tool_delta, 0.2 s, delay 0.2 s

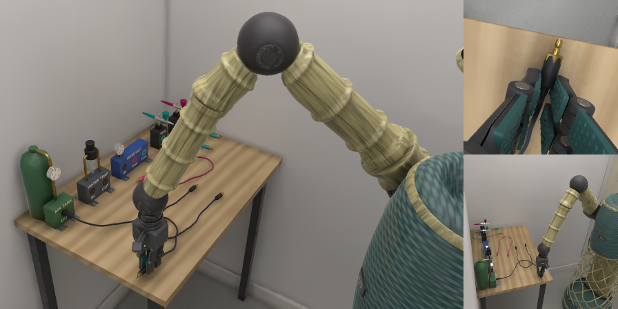R -131 963 858, -1 100 0, -83 -1 56, 12. Base. Camera 1856, 5 57 82, 100 -9 0

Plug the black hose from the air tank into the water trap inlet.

R468563428497499546488
